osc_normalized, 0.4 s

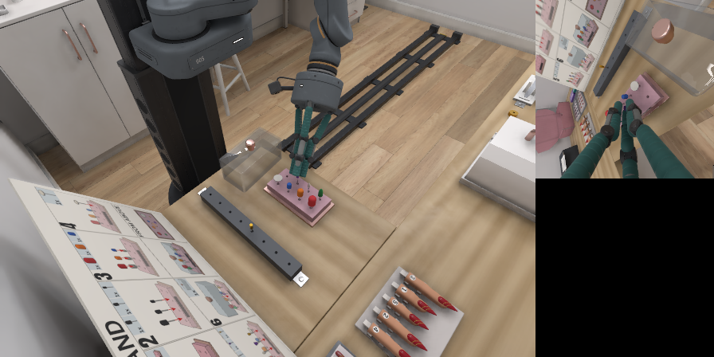R 533 -72 68, 30 -66 -69, -93 -3 -38, 10. Base. Camera 805 -410 577, -46 42 -78, 71 70 -4

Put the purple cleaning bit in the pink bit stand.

[0.002, 0.000, -0.050, 0.000, 0.000, 0.000, 1.00, 0.000, 0.000, 0.000]
